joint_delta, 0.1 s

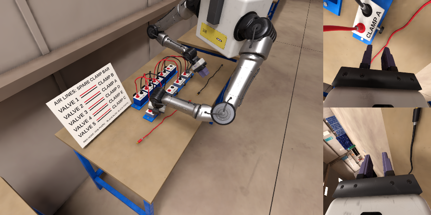R joints 37 47 -125 139 14 -31 -91, 11 -70 150, -35 71 -61, 17 -59 -79, 26. L joints 39 25 -66 92 58 -78 103, 449 55 98, -9 -28 -95, -74 66 -12, 26. Torso joints 550. Base. Camera 772 719 885, -33 -62 -71, -89 46 1

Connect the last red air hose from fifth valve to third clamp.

R583421524499597423534500 L531496493452492494440500
